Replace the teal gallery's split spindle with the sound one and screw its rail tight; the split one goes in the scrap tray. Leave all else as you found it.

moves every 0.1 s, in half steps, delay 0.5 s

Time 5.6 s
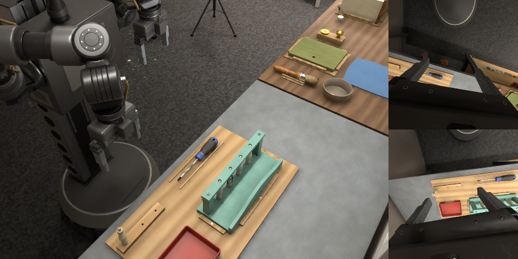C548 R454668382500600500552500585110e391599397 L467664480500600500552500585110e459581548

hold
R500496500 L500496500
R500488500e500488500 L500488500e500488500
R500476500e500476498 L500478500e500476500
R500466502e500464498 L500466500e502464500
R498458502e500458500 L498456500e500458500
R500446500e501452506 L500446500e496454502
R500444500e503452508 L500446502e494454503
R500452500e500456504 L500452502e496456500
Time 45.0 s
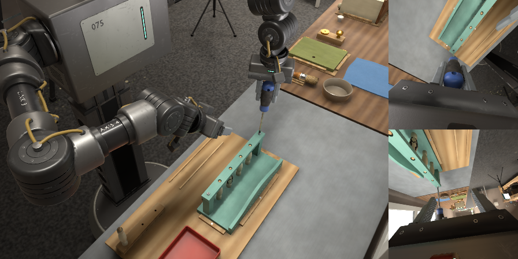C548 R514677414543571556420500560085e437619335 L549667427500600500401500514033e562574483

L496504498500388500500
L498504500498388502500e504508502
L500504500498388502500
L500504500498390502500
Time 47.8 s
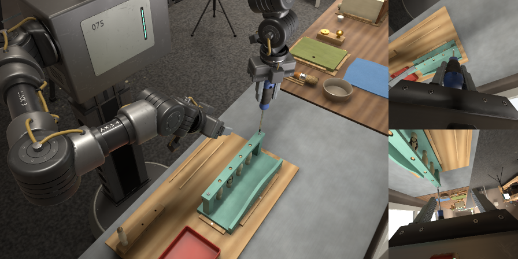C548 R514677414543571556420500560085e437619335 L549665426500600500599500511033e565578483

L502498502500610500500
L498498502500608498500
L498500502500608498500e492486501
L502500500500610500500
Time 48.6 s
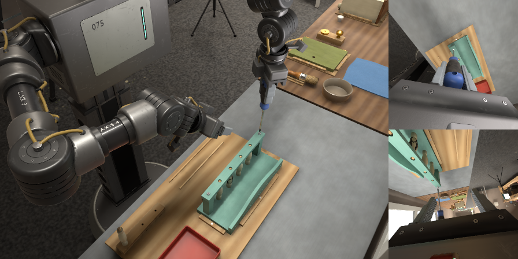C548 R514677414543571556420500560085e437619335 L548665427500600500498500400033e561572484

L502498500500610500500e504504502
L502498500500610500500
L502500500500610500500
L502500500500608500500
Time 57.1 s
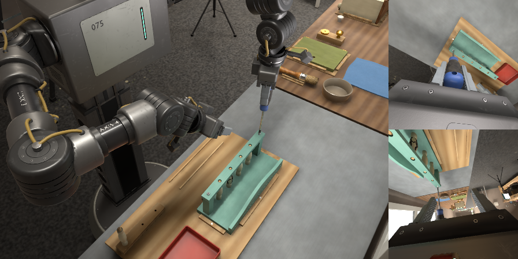C548 R514677414543571556420500560085e437620335 L548666427501600500479500402033e564576483

L498506500498388500500
L500506500498388500500e504506502
L502504500498390502500
L502504498500388502500
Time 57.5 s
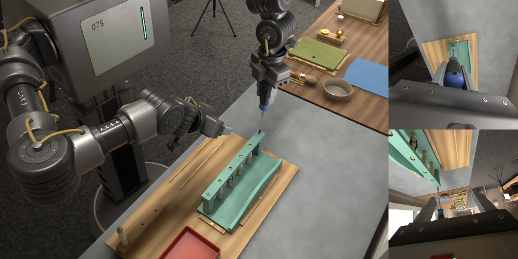C548 R514677414543571556420500560085e437619335 L548666427501600500556499417033e565579483

L502504498500394502500e504506500
L502504498500432502500
L498504502498474500500
L498504502
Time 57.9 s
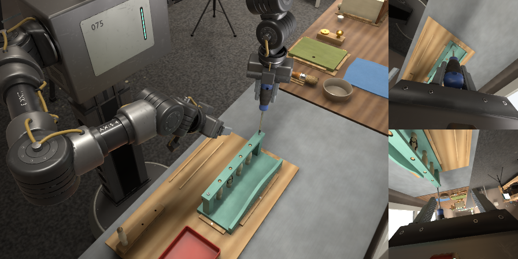C548 R514677414543571556420500560085e437619335 L548666427501600500600499492033e565578483

hold
R500500498
R490502485498500502500 L500496500
R476506471495500505500 L500488496502502502500
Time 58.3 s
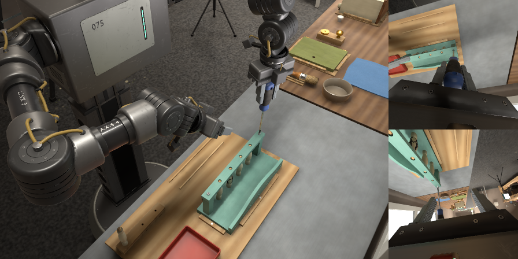C548 R514677414543571556420500560085e437619335 L549666426500600500587500549032e565579483

R455508447489500509500 L490476487502516502500
R437512427485500512500 L481470478500534502500e478474483
R429512414483500512500 L467478462500560500500e472474465
R425514412482500514500 L459492446500582500500e466482448
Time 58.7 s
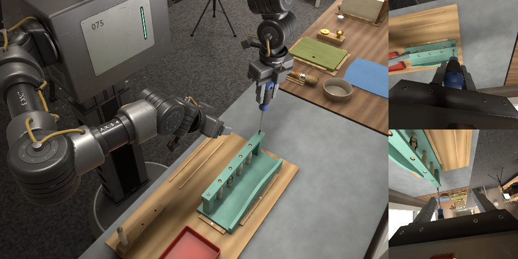C548 R514677414542572556420500560085e436619335 L549666427500600499587500550032e565579484

R427514408482500514500 L455500441500594500500e462488438
R427516410482500516500 L457500443498596500500e461488442
R427514410482500516500 L455500443498596500500e457488443
R427514412482500514500 L455500443498596500500e453490443
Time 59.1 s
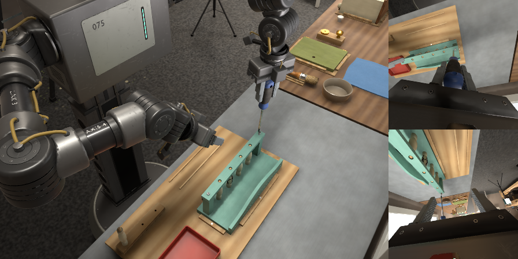C548 R504679401538579549421500561085e426615330 L547662423499600500594501534032e561575479

R429512414482500514500 L455498443498594500500e449490446
R434510417484500514500 L455498443498594500500e447488448
R448510436487500512500 L455500441498596500500e444490448
R467506460491500507500 L455500441498596500500e442492451
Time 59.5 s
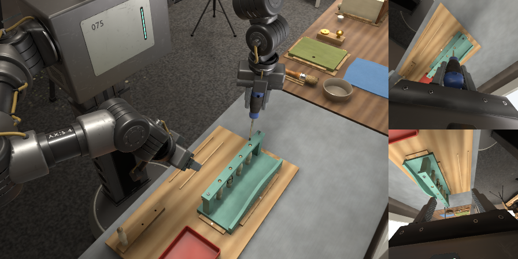C548 R488682382529588538421500561085e412609327 L537661411499600501594501467032e553572466

R484504480 L455500443498596500500e438492451
L457500445498594500500e434492453
L455500443498596500500
L455498441498596500500
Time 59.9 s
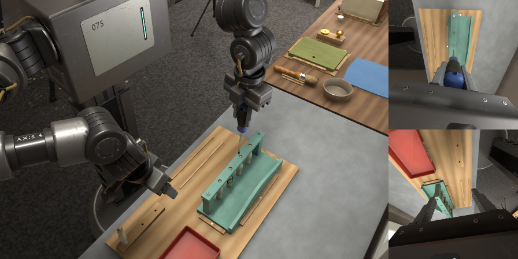C548 R474685364521594527421500561085e402605326 L528661399499600501551501414032e542570455

L455498441498596500500
L457500445498594500500e449520462
L469502463498594500500e471520473
L486506484498596500500e488512487
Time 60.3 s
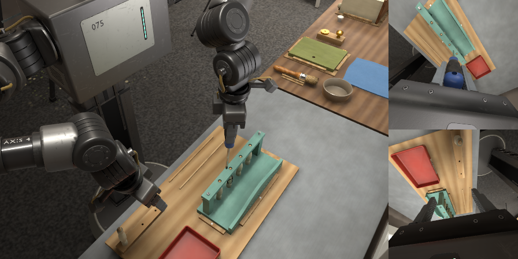C548 R471685360519595525421500561085e400605326 L520661388499600501492501400032e531569447

L498506496498594500500e498506496
L500504502498588500500e504506500
L500502502498566500500
R500498500 L498502500500544500500e502502500
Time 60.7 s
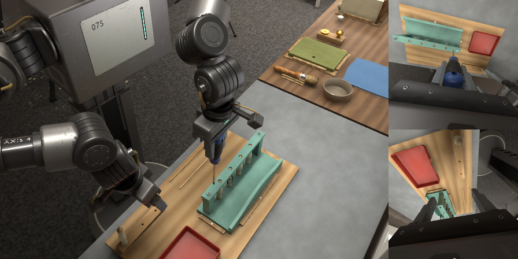C548 R471685360519595524421500561085e400605326 L510661375499600501430500429032e518571438

L498500500500522500500
hold
L502500502
L500500502500500500500
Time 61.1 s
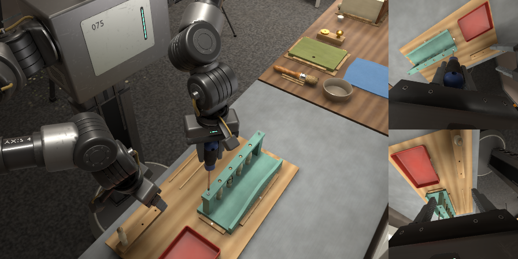C548 R471685360519595524421500561085e400605326 L508663373499600500401499489032e516573436

L500500502500504500500
L498508502500516500500
L497516504500528498500e508510497
L498518504500536498500
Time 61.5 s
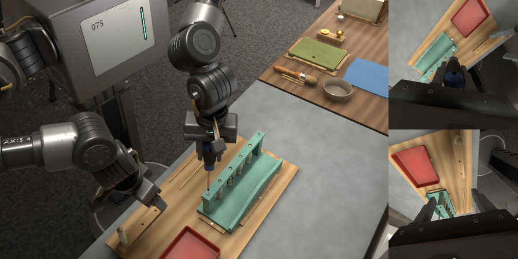C548 R471685360519595524421500561085e401605326 L508663373499600500400499509032e516573436

L502514500500536500500
L500514500500524500500
L498514500500502500500e511518495
L500510500500458500500e521528493
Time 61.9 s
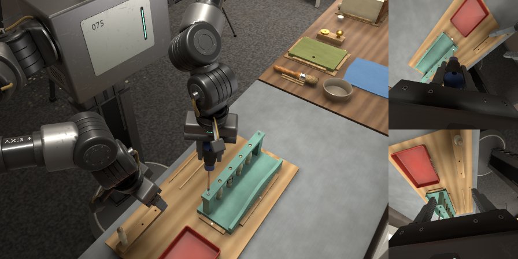C548 R471685360519595524421500561085e401605326 L508664373499600500401499517032e517574435

L500508500500418502500
L500508500500398502500
L500508502500394502500
L500506502500392502500e516522496
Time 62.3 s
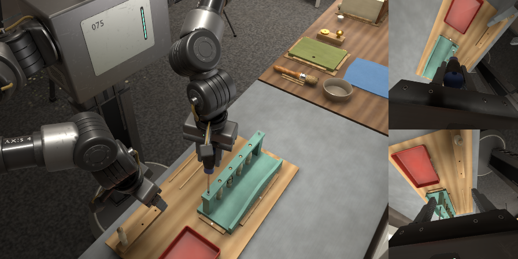C548 R471685360519595524421500561085e401605326 L508667373500600500407500536032e517575435

L496506500500394500500
L498506502500394502500
L498506500500394502500e508514497
L498504500500394502500e502506498
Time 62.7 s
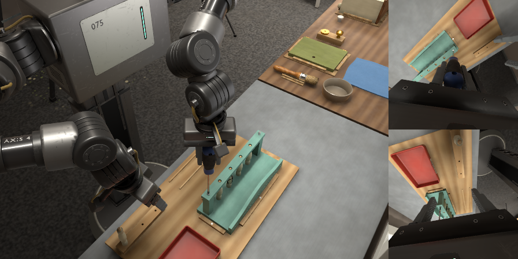C548 R471685360519595524421500561085e401605326 L508668374500600500402500480032e522581433

L498504498502394502500e494500497
L498504500500394502500e500502498
L500504500500392502500e500504496
L500504500500394502500e500502498
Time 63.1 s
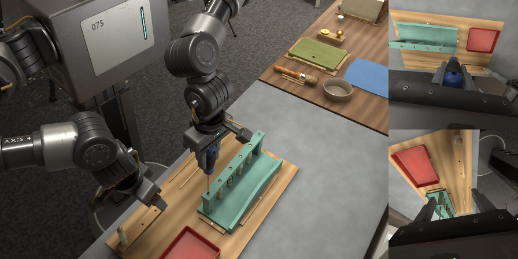C548 R471685360519595524421500561085e401605326 L507668374500600499443500418033e524584433

L500504500500394502500e497504494
L500504500500394502500e500504496
L500504500500394502500e500504496
L500504500500394502500e497504494
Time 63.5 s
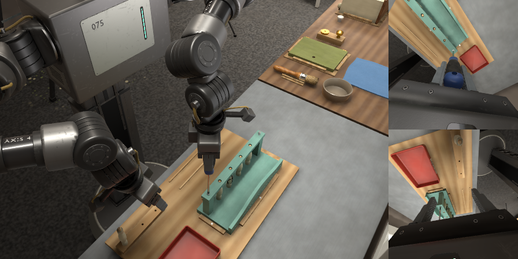C548 R471685360519595524421500561085e401605326 L507668374500600500516500401032e523584433

L500504500500394502500e498502496
L500504498500394502500e498502498
L500504498500402502500e502506498
L500504500500436502500
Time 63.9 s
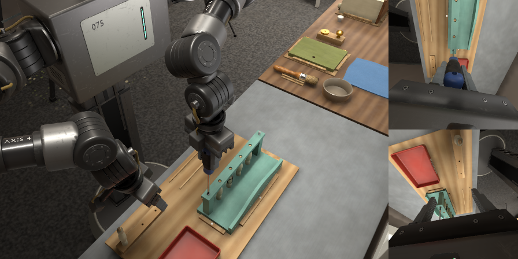C548 R471685360519595524421500561085e401605326 L507668373500600500574500433032e523584432

hold
hold
hold
L498496498
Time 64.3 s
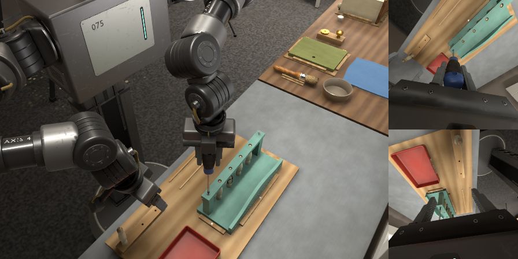C548 R471685360519595524421500561085e401605326 L508668373500600500599500511032e522585432

L496488498500506500500
L496488498500544500500
L498494500500586502500e489474507
L498498502500606500500
